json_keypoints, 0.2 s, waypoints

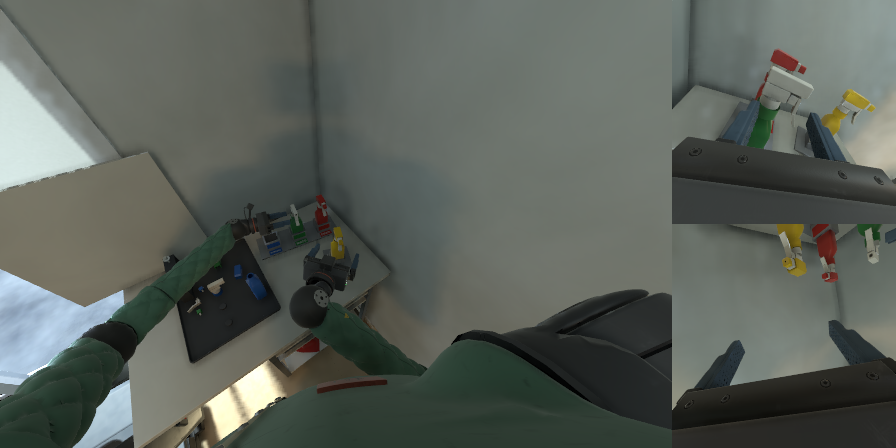R 491 -131 348, 77 -52 -36, 56 83 0, 110. L 842 -3 176, 10 -99 -9, -97 -12 22, 62. Base. Camera 136 -21 901, 63 -19 -75, -29 -96 0
{"right": {"points": [398.2, -67.8, 390.8, 454.8, -184.4, 348.0, 527.6, -76.7, 348.2]}, "left": {"points": [829.9, 116.0, 186.4, 802.5, -7.8, 184.7, 881.8, 2.0, 166.8]}, "base": [0.0, 0.0, 0.000]}

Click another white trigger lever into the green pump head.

{"right": {"points": [398.1, -67.4, 390.9, 454.7, -184.0, 348.1, 527.5, -76.3, 348.4]}, "left": {"points": [836.4, 103.2, 186.7, 802.5, -21.8, 186.0, 898.5, -9.7, 173.4]}, "base": [0.0, 0.1, 0.001]}
